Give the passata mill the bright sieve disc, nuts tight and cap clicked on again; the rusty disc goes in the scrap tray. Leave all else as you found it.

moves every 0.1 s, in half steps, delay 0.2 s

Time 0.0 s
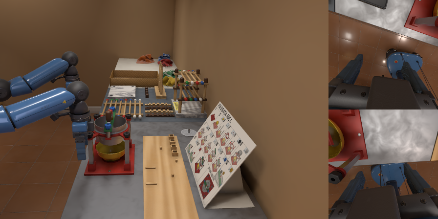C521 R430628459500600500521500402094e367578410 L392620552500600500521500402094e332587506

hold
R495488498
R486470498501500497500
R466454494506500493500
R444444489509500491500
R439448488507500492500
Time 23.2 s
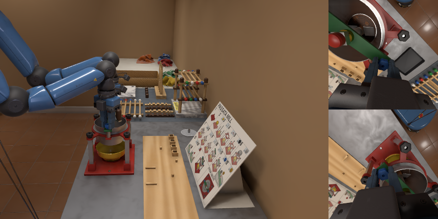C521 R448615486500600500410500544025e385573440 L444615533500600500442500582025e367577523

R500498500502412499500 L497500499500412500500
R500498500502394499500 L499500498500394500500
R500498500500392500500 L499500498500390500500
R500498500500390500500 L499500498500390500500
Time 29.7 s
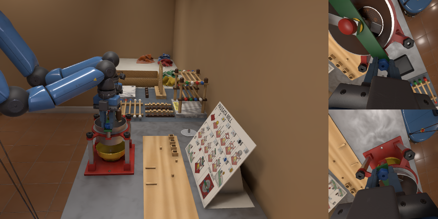C521 R448615486500600500400500501025e385573440 L443615533500600500413500550025e367577523

R500498500500394500500 L500500500500400500500
R500498500500394500500 L500500500500400500500
R500498500500394500500 L500500500500400500500
R500498500500394500500 L500500500500400500500
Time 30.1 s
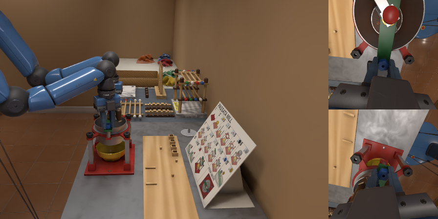C521 R448615486500600500428500430025e385573440 L443615533500600499402500478025e367577523

R500498500500394500500 L500500500500402500500
R500498500500394500500 L500500500500400500500
R500498500500394500500 L500500500500400500500
R500498500500394500500 L500500500500400500500
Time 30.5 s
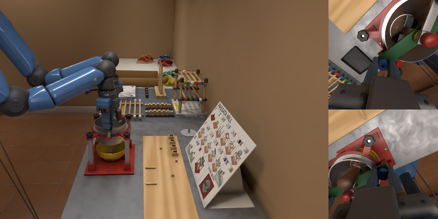C521 R448615486500600500501500400025e385573440 L444615533500600500444500417025e367577523

R500498500500394500500 L500500500500400500500
R500498500500394500500 L500500500500400500500
R500498500500394500500 L500500500500400500500
R499498498500394500500 L500500500500400500500
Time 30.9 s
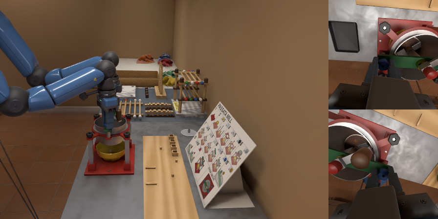C521 R448615486500600500579500439025e385573440 L444615533501600500526500403025e367577523

R499498498500392500500 L500500500500400500500
R500498500500392500500 L500500500500400500500
R500498500500394500500 L500500500500400500500
R500498500500394500500 L500500500500400500500
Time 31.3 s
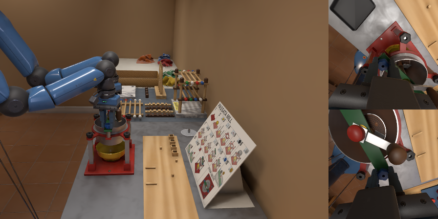C521 R448615486500600500600500505025e385573440 L444615533500600500580500440025e367577522

R500498500500394500500 L500500500500400500500
R500498500500394500500 L500500500500402500500
R500498500500394500500 L500500500500402500500
R499500498500394500500 L500500500500400500500
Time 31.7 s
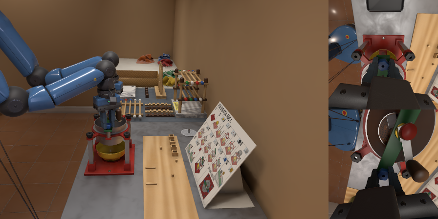C521 R448615486500600500565500576025e385573440 L444615533500600500599500511025e367577522

R500500500500402500500 L500500500500406500500
R500498500500438500500 L500496500500442500500
R500494500 L500494500500480500500
hold
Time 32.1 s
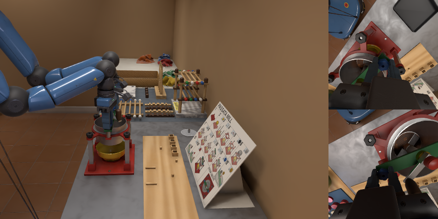C521 R448615486500600500505500600025e385573440 L444615533500600500574500567025e367577523

hold
hold
R499484498 L498486501499502498500
R498472492500502500500 L495476504499506498500
R495478474501512497500 L486486517502518495500
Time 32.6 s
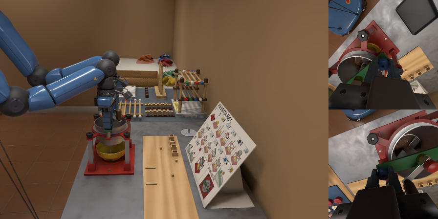C521 R448613486500600500504500600025e385573440 L444613533500600500573500568025e367577523

R490494454502526499500 L476504533503534492500
R488514441502538499500 L462526546504554489500
R492532440502544499500 L455542554506572489500
R501560445503554501500 L453552551508580494500
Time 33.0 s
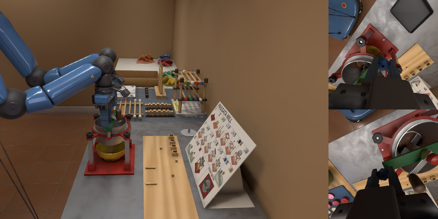C521 R447611479501600501517499598025e382576435 L440613538505600501585496553025e360580524

R511584453501560502500 L455556541508582498500
R517598461498562501500 L461562529508582503500
R520604467498560501500 L466568522507582506500
R521606475498556501500 L468570517506584508500
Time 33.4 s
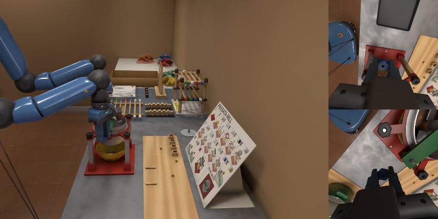C521 R448626468501600502556498583025e378580429 L430624548509600501599491495025e349584525

R518606483498552501500 L469572514504584509500
R514602491499542498500 L469576514503582507500
R508596498499528498500 L469580514501580506500
R504576500499516498500 L475588512501568506500
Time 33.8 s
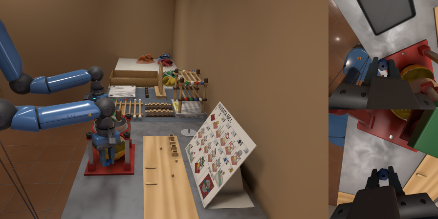C521 R452649462499600500585500553025e381578428 L423640552504600501577497437025e345585525

R503556501 L482590508502554504500
R501538502 L489574505501532502500
R500524500500500500521 L496552500500512500500
R500510500 L499536498
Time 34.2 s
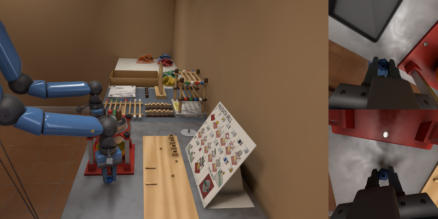C521 R453666462500600500590500544025e386575431 L418662555500600500539500408025e345585525

R500498500 L499524498500500500521
R498480501 L500512500
R498460501 L500498500
R499436503500502500500 L500478500
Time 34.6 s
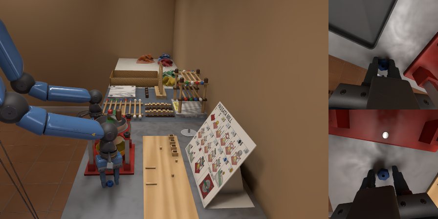C521 R453667462500600500590500543046e387575431 L418667554500600500538500407025e347584526

R498416505502506499500 L498462501
R496400511503512497500 L498454501
R495390518503518497503 L497458499
R493388523503522497500 L499476498
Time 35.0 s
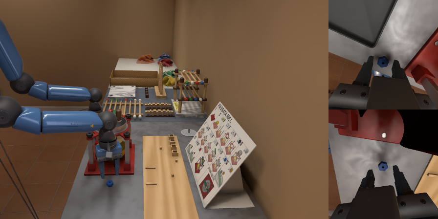C521 R453651463501600500591499540046e380579428 L418662555500600500538500408046e345585525

R489390529503522497500 L500492500
R485394540503520497500
R481398549504520498500
R471408562504516498500
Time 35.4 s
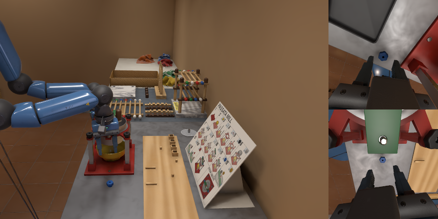C521 R451627469505600502596494526049e378579430 L417657554500600500538500408046e344585525

R466422575504510498503 L500500500
R463436588502506499500
R465450596
R480462604501498502500
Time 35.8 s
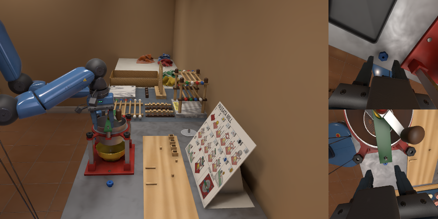C521 R444608483507600504598492515052e380577438 L418657554500600500538500408046e344585525

R496470605499496503500
R511484596498498505500
R519500579498500505503
R521524554496506506500
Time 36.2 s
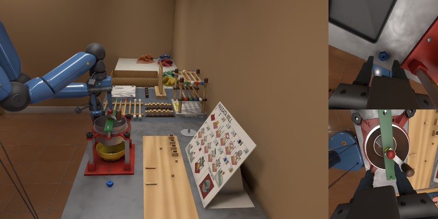C521 R441600506506600503598493516052e385567452 L418657554500600500538500408046e344585525

R517542532497510508500
R509546514498508505500
R503540503499506503500
R500524500
